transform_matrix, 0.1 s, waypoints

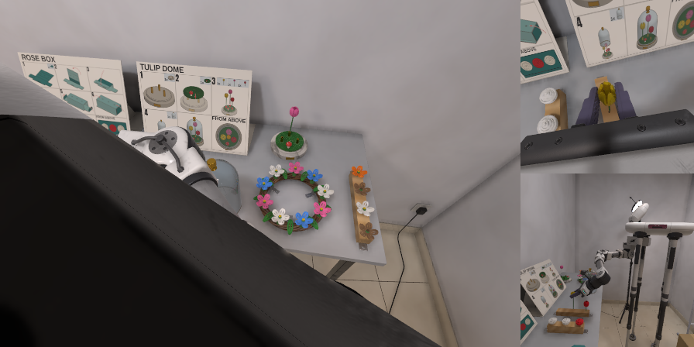R 376 690 134, 79 20 -58, 32 -94 11, 25. Base. Head 34 52. Camera 232 43 635, 51 35 -78, 56 -83 0
matrix: 0.527 0.324 0.786 0.376 0.275 -0.940 0.203 0.690 0.804 0.109 -0.585 0.134; gripper: 0.025
base: 0.000 0.000 0.000
head: 0.599 0.901

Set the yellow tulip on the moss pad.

matrix: 0.527 0.328 0.784 0.394 0.281 -0.938 0.203 0.672 0.802 0.114 -0.587 0.172; gripper: 0.023
base: 0.000 0.000 -0.001
head: 0.587 0.899
